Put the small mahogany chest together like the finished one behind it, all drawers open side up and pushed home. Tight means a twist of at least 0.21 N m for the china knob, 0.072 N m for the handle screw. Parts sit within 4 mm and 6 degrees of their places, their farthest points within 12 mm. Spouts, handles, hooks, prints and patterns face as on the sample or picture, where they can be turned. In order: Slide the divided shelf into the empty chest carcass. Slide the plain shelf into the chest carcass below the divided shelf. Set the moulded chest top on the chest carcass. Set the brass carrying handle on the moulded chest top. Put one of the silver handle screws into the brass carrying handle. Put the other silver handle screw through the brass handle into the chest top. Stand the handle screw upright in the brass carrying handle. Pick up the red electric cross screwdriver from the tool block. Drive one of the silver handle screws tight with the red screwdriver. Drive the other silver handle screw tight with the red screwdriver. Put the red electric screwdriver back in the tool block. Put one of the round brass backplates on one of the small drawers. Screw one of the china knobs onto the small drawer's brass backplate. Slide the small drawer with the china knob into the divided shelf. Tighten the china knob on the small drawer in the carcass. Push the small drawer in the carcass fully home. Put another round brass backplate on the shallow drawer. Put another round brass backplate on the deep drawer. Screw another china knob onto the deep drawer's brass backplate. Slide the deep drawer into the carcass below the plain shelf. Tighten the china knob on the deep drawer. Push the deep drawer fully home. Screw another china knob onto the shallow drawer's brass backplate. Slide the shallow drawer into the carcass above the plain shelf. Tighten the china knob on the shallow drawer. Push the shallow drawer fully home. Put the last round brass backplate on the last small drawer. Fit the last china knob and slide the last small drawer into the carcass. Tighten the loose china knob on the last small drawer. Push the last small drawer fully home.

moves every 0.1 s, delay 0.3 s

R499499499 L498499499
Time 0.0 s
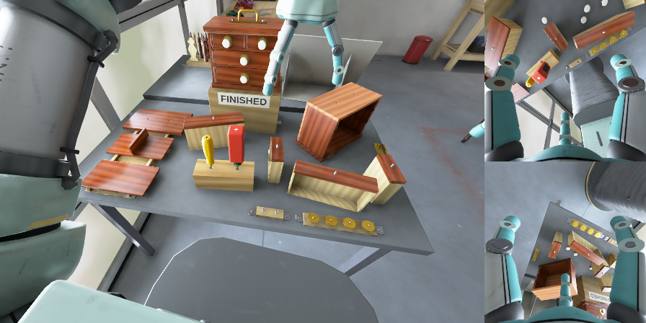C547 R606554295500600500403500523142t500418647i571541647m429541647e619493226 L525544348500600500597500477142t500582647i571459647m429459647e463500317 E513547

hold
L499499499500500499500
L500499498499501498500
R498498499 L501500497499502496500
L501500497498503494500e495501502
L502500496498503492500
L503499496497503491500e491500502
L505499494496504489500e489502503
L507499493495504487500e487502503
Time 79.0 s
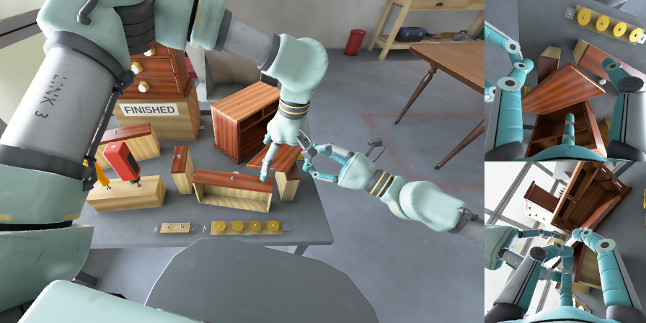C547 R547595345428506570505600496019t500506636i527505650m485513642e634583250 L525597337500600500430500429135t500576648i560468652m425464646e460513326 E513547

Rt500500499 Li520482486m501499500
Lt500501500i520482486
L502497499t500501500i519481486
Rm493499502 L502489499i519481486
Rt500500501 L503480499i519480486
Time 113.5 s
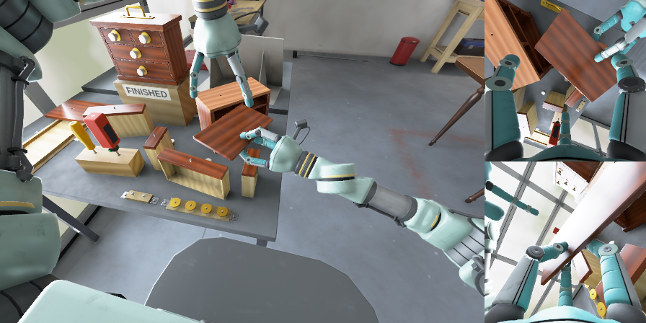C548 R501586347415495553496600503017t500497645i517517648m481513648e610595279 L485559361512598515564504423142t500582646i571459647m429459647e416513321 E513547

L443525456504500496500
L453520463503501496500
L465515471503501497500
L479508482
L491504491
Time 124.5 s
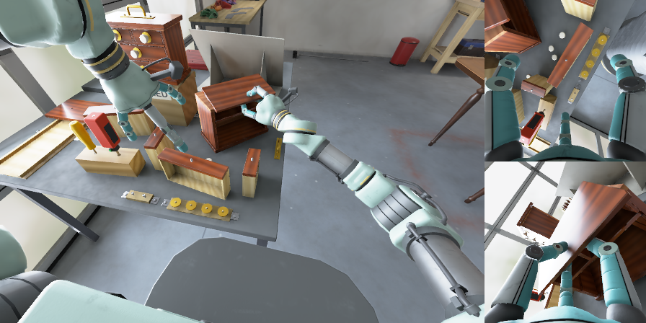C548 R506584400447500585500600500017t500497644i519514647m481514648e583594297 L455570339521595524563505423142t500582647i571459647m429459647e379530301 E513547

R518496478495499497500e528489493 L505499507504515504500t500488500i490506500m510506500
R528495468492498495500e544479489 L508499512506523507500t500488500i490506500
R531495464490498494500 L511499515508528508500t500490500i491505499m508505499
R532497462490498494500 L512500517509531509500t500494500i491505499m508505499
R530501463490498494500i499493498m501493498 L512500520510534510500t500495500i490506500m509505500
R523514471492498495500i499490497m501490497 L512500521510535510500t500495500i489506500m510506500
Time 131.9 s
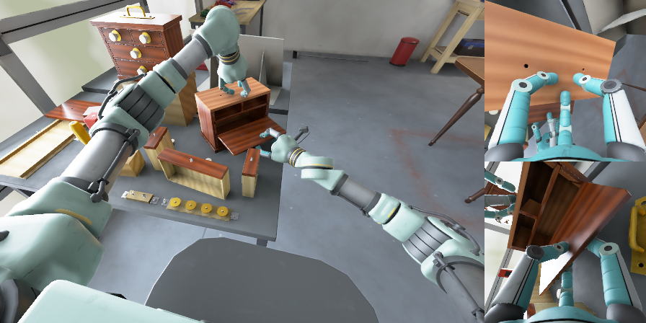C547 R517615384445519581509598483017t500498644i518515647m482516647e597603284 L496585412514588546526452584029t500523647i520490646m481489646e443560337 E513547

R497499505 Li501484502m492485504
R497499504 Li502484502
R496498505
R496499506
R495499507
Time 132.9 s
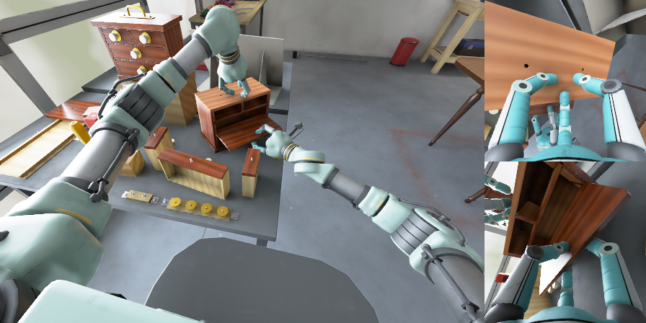C547 R514615390446519582509598483017t500498644i518515647m482516647e593602288 L496585412514588546526452584029t500523647i519488646m481488646e443560337 E513547

Li505485503
Lm490486504
hold
R499499501
R496499506 L500509499i506485503
R492498513 L500508499
R488498518 L500507499m489486504
R486498521 Li506486503
R486499521 Li507487503
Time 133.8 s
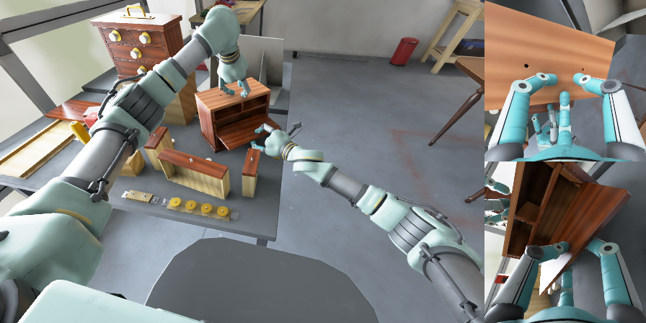C547 R513615391446519582509598483017t500498644i518515647m482516647e591601290 L496585412514588546526452584030t500523647i519487646m481488646e443560337 E513547

R486498521 Li507488503m489488504
R486499521 Li508489503
R486499522 L500509498i508490503m490489503
R487499521 Li508491503
R487499519 Lm490490504
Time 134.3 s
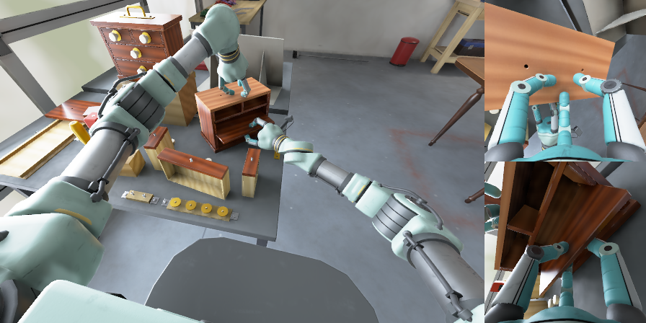C547 R507615401446519582509598483017t500498644i518515647m482516647e582597296 L496585412514588545526452584032t500523647i519485646m480487647e444559337 E513547

R489499516 Li509492504
R491499513
R495499508 Li509493504m490491504
Lm490491503
Li509493503
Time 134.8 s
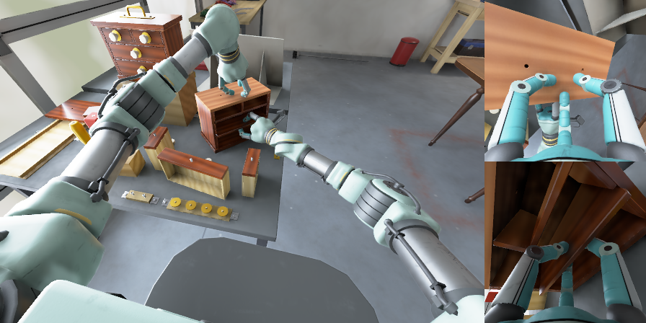C547 R502615409446519582509598483017t500498644i518515647m482516647e572592302 L496585412514588545526452584031t500523647i519486647m480487647e444559337 E513547

Li510494503
hold
Lm490491503
Li510495504
Li511495504
Rt500511493i500497500m500497500 Lm491491503
Rt500499500i499500500m501500500
Rt500498500i501500500m499500500 Lm491492503
Rt500497500i503500499m497500499 Li511495504
Rt500497500i504501500m496501500
Rt500487501i508502500m492502500
Rt500479502i508500500m491500500 Li510495503
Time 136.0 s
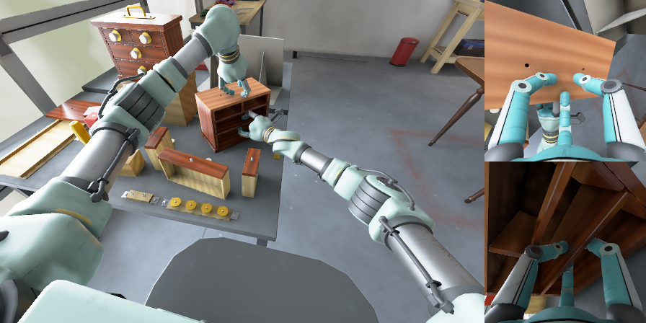C547 R501615410446519582509598483021t500496644i519517648m481518647e571592303 L496585412514588545526453584031t500523647i520488647m480488647e444559337 E513547

Rt500476502i504498499m495498499
Rt500478502i499497499m500496499
Rt500481502i496496499m504496499
Rt500484503i495496500m506496500 Li508494503m491491503
Rt500486503m504497500 Li507493503
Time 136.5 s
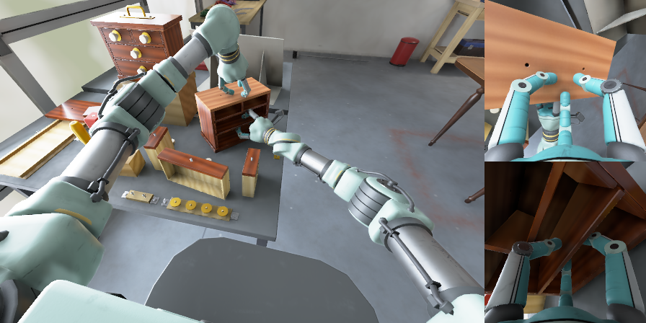C547 R502617409446519582509598483040t500480644i527517647m473517647e571593302 L496585412514588545526453584031t500523647i521489647m480489646e443559337 E513547

Rt500488503
Rt500489503 Li506492503m491490504
Rt500490503 Li506491503m491489504
Rt500491503 Li505491503
R497491501t500492503
Li504490503
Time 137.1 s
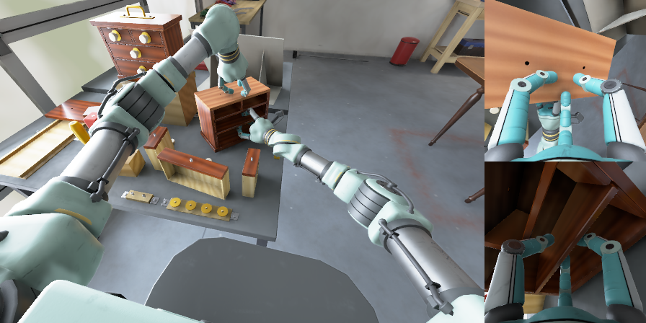C547 R502617409446519582509598483036t500472647i522512647m478513646e571594301 L496585412514588545526452584031t500523647i522490647m480490646e443559337 E513547

Rt500492502 Lm491488504
Rt500492502 Li504490503
R496492500t500492502 Li503490503
R496494499t500492502
R496496499
R496497499 Li503489502
R496498497t500493501
R497497493 Lm493488504
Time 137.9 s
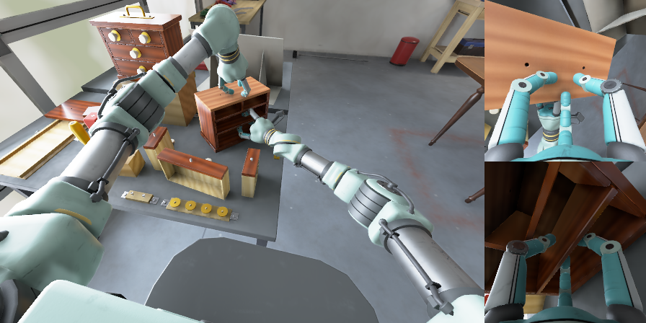C548 R502617409446519582508598483035t500474647i522512647m478513646e571594301 L496585412514588545526452584031t500523647i521489647m479489647e443559337 E513547

R498495486501500500500t500496500 Li502489502
R501493479503501500500 Lm493488503
R503492474504501500500t500499500 Lm494488503
R505492473504502500500t500504499
R505491477503501501500t500506499
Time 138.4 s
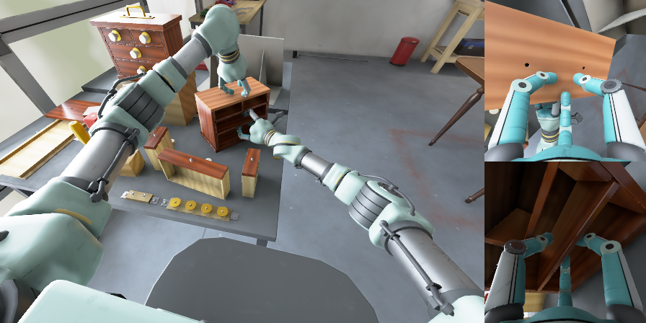C547 R502616406446518582508598484039t500469648i522512647m478513646e573597299 L496585412515588545526452584032t500523647i520488647m479489647e443559337 E513547

R503494486502501501500t500505499 Lm495487503
R502497494 Lm495487502
Lm496487502
Rt500501500
R500499499 Li502490501
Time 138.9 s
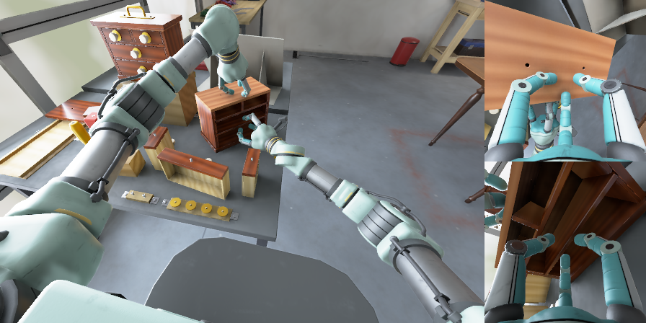C547 R503614398447514584507599488035t500474647i522513647m478513646e578604293 L496585412514588546526452584032t500523647i521488647m479489647e443560337 E513547

hold
R500499502500498500500 Lm497488502
R500499505 Li501490502
R498498508501498499500
R496499509
R493498509 Li500491502m497488502
R493499509 Lm498488502
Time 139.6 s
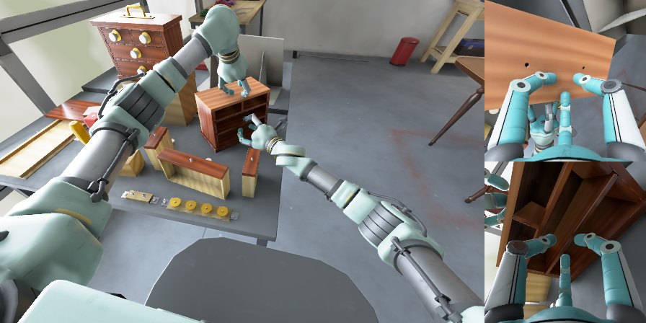C547 R503614399446514583507599488035t500475647i522513647m478513646e578603294 L496585412514588545526452584032t500523647i521488646m479489647e443560337 E513547

R493499509
R494499509
R494498508 Lm498488502
Ri501501501
R497498503m502501501
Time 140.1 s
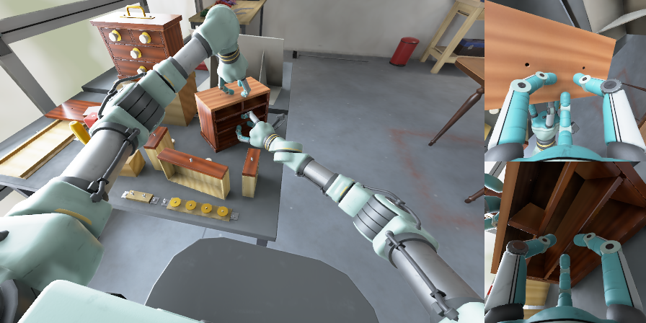C547 R501614403446514583508599489034t500475647i521512646m477512646e574601297 L496585412514588546526452584032t500523647i521488647m480488647e443560338 E513547

R499498499i501502502 Li499491502m496490503
R501498495500500501500
R502499494m502500501 Lm496491503
R502499494m501500501 Li499492501
Ri500500499m500499500
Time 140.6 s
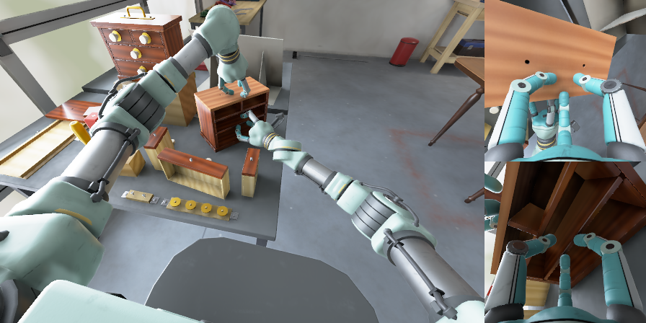C547 R501614403446514583508599489034t500475647i522512647m478513646e574600298 L496585412514588545526452584031t500523647i520488647m481487647e443559338 E513547

Ri499499499 Lm496492503
R501499499 Li500493501
Rm499500500 Lm496493502
Li500493500
Lm496494502
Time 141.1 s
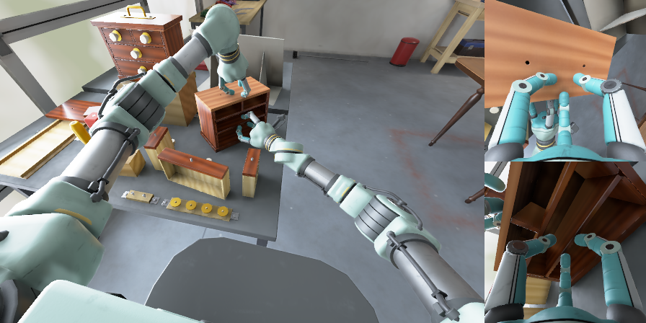C547 R502614401445514583508599489034t500475647i522513647m479512647e576601296 L496585412515588545526453584031t500523647i520488647m480487647e443559337 E513547

R501499498
R505499492
R510497484e514508490 Li501494502m495494503
R512488481e520504490
R510478483e521497494
R507471490e517488501 Lm495495503
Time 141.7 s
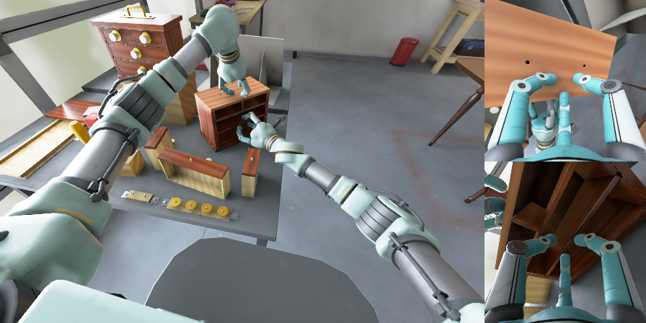C547 R503614399446514583508599489034t500475647i521513647m478512647e578602295 L496585412515588545526453584031t500523647i519487646m480487646e444559337 E513547

R503473495e511486505 Li501494502
R501481498e505489505 Li502494502
hold
Li502495502
Lm495495503
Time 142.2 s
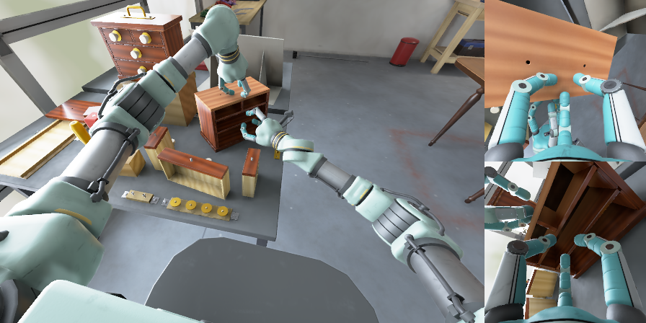C547 R506604395445514583508599489034t500475647i521513647m478512647e585600294 L496585412514588545526453584030t500523647i519488646m480488646e443559338 E513547

R500499500 Li503495501
hold
Rt500496501i504502501m496502501 Lm495495503
Rt500474504i523513504m478513504 Li503495502
Rt500443497i550528498m451529498 Lm494496503
Rt500431484i563536484m439535485
Rt500445477i551530477m448530477
Ri529517481 Lm494495503
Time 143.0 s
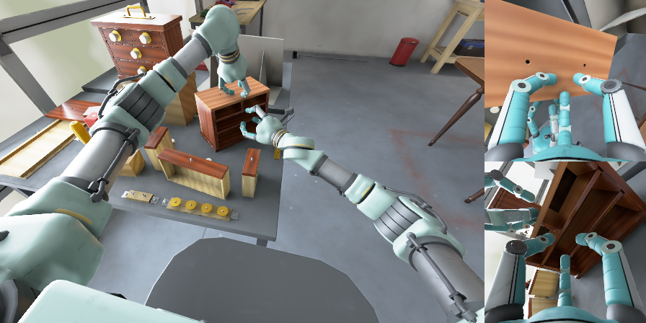C547 R506604395445514583508599489065t500458650i535520650m466520650e585599294 L496585412515588545527453584030t500523647i520488646m481488646e443560338 E513547

Rt500479485
Rt500484486 Li505497503m496493502
Rt500487486 Li506496503
Rt500495494 Li506496503m496492502
Rt500497498 Lm496491502
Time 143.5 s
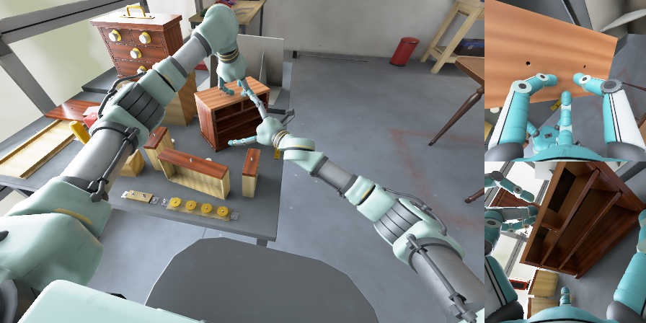C547 R506604395445513583507599489142t500395631i594555629m405555629e585600294 L496585412515588544526453584029t500523647i518488646m479491647e443559337 E513547

R505493498499500499500t500498499 L501503499t500506499i512492502m490487501
R512483495497500498500 L501495499t500506500i514492503m489486501
R525470490495501496500 L500483497t500505500i515491503m488486501
R539462483492501494500 L498469494i512493502m489489501
R553459476490501493500 L491462483499501500500i504497500m494496500
